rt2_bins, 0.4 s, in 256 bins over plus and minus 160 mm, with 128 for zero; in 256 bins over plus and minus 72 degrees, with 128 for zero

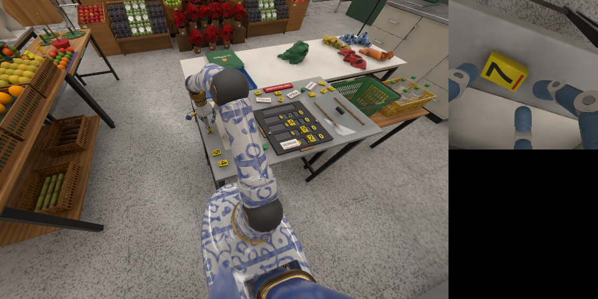R 597 32 42, -1 -18 -98, 98 -19 3, 47, tips 0 -56 146, 17 10 147, -17 9 147. Base. Camera 7 130 669, 52 -17 -84, -30 -95 0

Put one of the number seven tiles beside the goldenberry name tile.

0 126 129 118 128 128 127 171 128 128 128 128 128 128 128 128 128 128 128 128
